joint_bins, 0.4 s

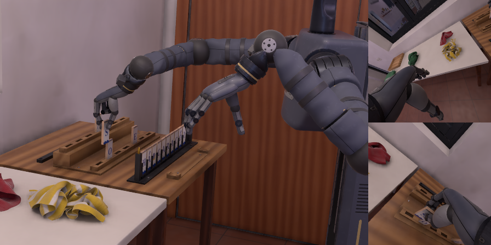R joints 85 19 -91 77 -132 81 -96, 674 -87 145, 2 -1 -100, 93 -37 2, 3, tips 15 37 124, 23 55 125, 5 54 125, -10 40 61, -21 40 55. L joints -13 69 50 127 78 -97 20, 381 438 293, 0 0 -100, -100 0 0, 96, tips 15 12 123, 21 -106 124, 4 -106 125, -13 -107 122, -28 -104 102. Torso joints 649. Base. Camera 515 1777 654, -5 -97 -25, -100 3 6

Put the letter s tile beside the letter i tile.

145 172 137 190 143 152 130 0 127 128 129 128 128 128 128 128 128 128 129 125 127 128 126 128 128 128 128 128 128 128 255 128 128 128 128 128 128 128 128 128 128 128 128 128 128 128 128 128 128 128
